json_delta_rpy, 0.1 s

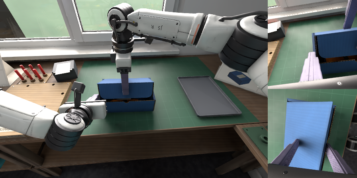R 541 -2 890, 6 0 -100, -100 3 -6, 81. L 506 127 856, 86 -1 -52, -1 -100 0, 0. Base. Head -5 43. Camera 151 -6 1230, 72 -6 -69, -8 -100 0

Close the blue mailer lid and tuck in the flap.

{"right": {"position": {"x": -1.9, "y": -0.8, "z": -3.2}, "rotation": {"roll": 0.0, "pitch": -2.3, "yaw": 0.0}, "grip": 0.62}}
